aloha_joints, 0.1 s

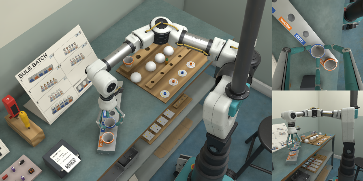R joints 101 -5 -97 74 -82 85 118, 461 221 75, 0 0 -100, -78 63 0, 52, tips 0 -32 199, 29 17 200, -27 16 199. Torso joints 292. Base. Camera -160 900 1488, 35 -50 -79, -82 -57 0
[1.761, -0.095, -1.689, 1.295, -1.436, 1.476, 2.058, 0.30, 0.000, -0.032, 0.199, 0.029, 0.017, 0.200, -0.027, 0.016, 0.199, 0.292, 0.000, 0.000, 0.000]

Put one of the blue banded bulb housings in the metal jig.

[1.760, -0.096, -1.690, 1.296, -1.437, 1.475, 2.058, 0.31, 0.000, -0.032, 0.199, 0.029, 0.017, 0.199, -0.028, 0.017, 0.199, 0.292, 0.000, 0.000, 0.000]
